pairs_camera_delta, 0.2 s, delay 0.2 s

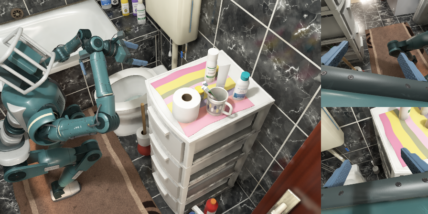R -91 -227 1227, 80 6 59, 38 71 -59, 110. L -357 -205 1548, 31 94 -12, -94 32 7, 110. Camera 1844, -1 -62 -78

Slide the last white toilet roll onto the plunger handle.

R: position x=+42 y=+66 z=-68 rotation rx=-0.3 ry=+3.3 rz=+5.7 | L: position x=+0 y=+0 z=+0
